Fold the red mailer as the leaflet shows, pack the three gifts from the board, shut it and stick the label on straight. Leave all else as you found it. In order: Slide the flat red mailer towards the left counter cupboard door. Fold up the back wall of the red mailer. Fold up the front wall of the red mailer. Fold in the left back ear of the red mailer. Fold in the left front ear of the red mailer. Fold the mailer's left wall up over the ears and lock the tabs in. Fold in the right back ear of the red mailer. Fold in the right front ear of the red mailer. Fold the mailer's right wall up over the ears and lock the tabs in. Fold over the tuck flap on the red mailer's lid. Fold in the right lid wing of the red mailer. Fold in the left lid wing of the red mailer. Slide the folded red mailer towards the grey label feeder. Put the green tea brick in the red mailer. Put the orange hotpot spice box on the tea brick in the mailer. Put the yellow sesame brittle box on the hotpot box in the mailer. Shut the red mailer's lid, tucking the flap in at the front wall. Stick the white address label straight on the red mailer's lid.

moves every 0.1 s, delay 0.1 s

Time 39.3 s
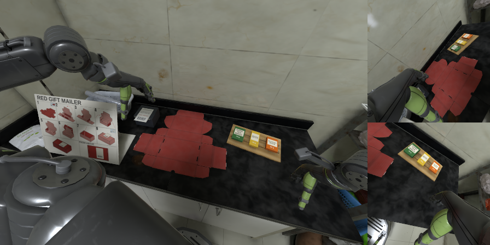C545 R593622291483594470547534581096t515488623i521606624m504606625r487607622l472604602e623570215 L463575339502600491437494422096t515512623i521394624m504394625r487393622l472396602e382534286 E535545

R500499500 L517513502486512495500
L518513501486512494500
L518513500486512494500
L518514500486511494500
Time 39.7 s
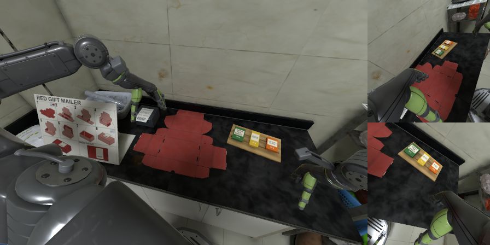C546 R592622291483594470547534581096t515488623i521606624m504606625r487607622l472604602e623570214 L471581339507595469424485437096t515512623i521394624m504394625r487393622l472396602e386541299 E535545

L519515501486511494500
L522517501486512494500
L525520500486512495500
L531523500487512497500
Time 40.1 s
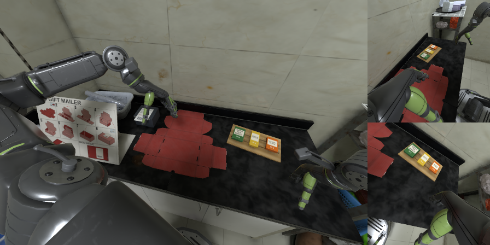C546 R592622291483594470547534581096t515488623i521606624m504606625r487607622l472604602e623570214 L481589339507585448413480455096t515512623i521394624m504394625r487393622l472396602e393553313 E535545

L536527500488511500500
L541531500491509505500
R500499498 L544532499496506511500
L540528497503501515500
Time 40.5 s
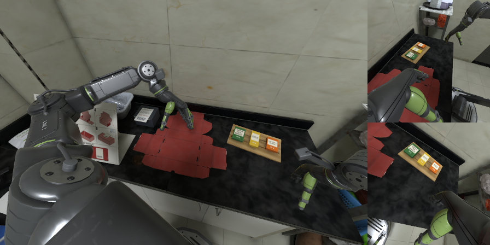C546 R592622290483594470547534581096t515488623i521606624m504606625r487607622l472604602e623570214 L497603339494576436410468471096t515512623i521394624m504394625r487393622l472396602e413570328 E535545

L533522496508497516500
L527518496512495514500
L524516497514494512500
L521515497514492511500
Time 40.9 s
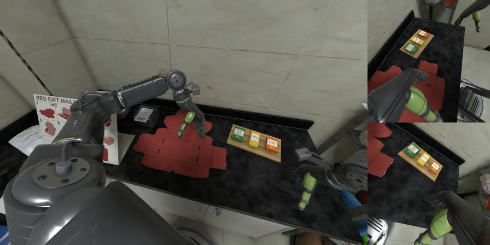C546 R592622290483594470547534581096t515488623i521606624m504606625r487607622l472604602e622570214 L509612339480582447420455460096t515512623i521394624m504394625r487393622l472396602e427574335 E535545

L521515497515491510500
L520514497516491507500
L518513497516490504500
L516512497516489503500
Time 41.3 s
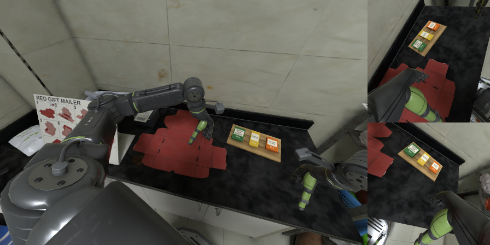C546 R592622290483594470547534581096t515488623i521606624m504606625r487607622l472604602e622570214 L517619338477590463432458439096t515512623i521394624m504394625r487393622l472396602e436576338 E535545

L515511497515490502500
L510506498509494501500
L503502499
hold
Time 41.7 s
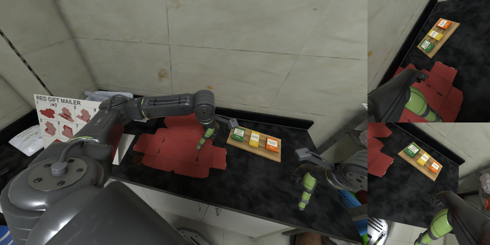C546 R592622290483594470547534581096t515488623i521606624m504606625r487607622l472604602e622570214 L522622338478594474439466428096t515512623i521394624m504394625r487393622l472396602e441578339 E535545

L498499500500500500500
L499499499 B499500501
B495500509
B487499524
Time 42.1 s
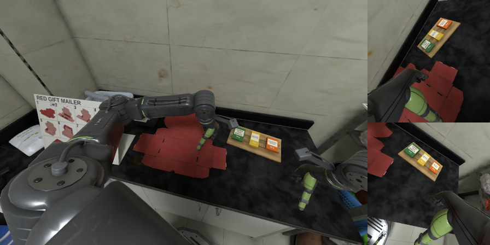C546 R592622290483594470547534581096t515488623i521606624m504606625r487607622l472604602e622570213 L522622338478594474439466428096t515512623i521394624m504394625r487393622l472396602e441578338 E535545

B477497541
B469496555
B464495563
B462495566
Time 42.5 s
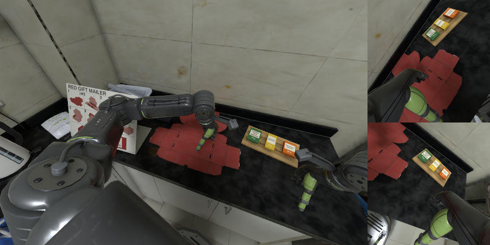C546 R592621289483594470547534581096t515488623i521606624m504606625r487607622l472604602e622570213 L521622337478594474439466428096t515512623i521394624m504394625r487393622l472396602e441578338 E535545

B463495565
B468496559
B474497547
B483498532
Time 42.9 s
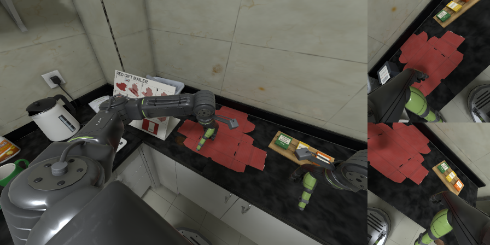C545 R593621291483594470547534582096t515488623i521606624m504606625r487607622l472604602e623570215 L522622339478594474439466428096t515512623i521394624m504394625r487393622l472396602e443578339 E535545

B492499515
hold
hold
hold
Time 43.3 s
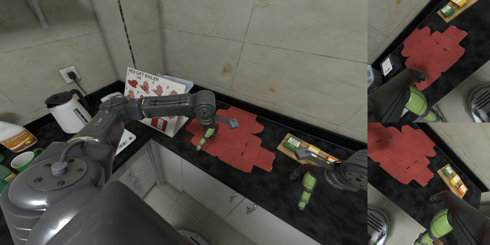C546 R592622291483594470547534581096t515488623i521606624m504606625r487607622l472604602e622570214 L522622338478594474439466428096t515512623i521394624m504394625r487393622l472396602e442578339 E535545

hold
hold
Lt502499500i500499499
Lt527482502i501494497m500494499r500498500
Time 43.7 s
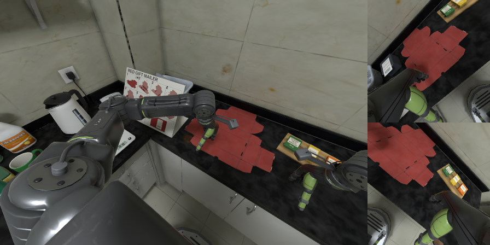C545 R592622290483594470547534582096t515488623i521606624m504606625r487607622l472604602e623570214 L522622338478594474439466428096t516512623i521394624m504394625r487393622l472396602e442578339 E535545

Lt554452492i503477488m500480496r499489496l498497498
Lt555425473i504470481m500467488r497476488l495493495
Lt523413456i504474480m500467484r496474484l491486489
L500499499t487430460m500479486r496475481l491485486
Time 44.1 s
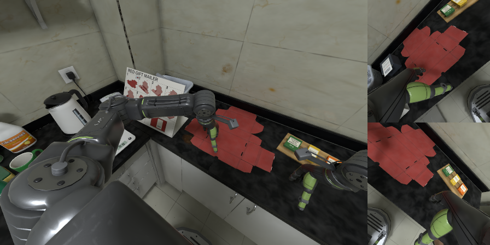C546 R592622290483594470547534581096t515488623i521606624m504606625r487607622l472604602e622570214 L522622338478594474439466428059t581436598i525365606m504360614r485370611l467390598e442578338 E535545

Lm500490491l493489489
Li501496495m501493492r499493493
Lt492495498
Rt502501500i500501499 Lm500497497l500499499
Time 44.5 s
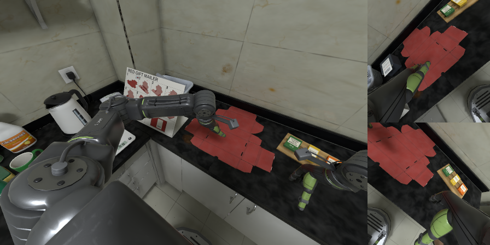C546 R592622290483594470547534581096t515488623i521606624m504606625r487607622l472604602e622570214 L522622338478594474439466428030t557397575i527357598m505348603r482356598l461380589e442578339 E535545

Rt527518502i501506497m500506499r500502499
Rt554548492i503523488m500520496r499511496l498503498 L499499499t501500500
Rt555575473i504530481m500533488r497525488l495507495
Rt523587456i504526480m500533484r496528484l491514489 Ll500500499
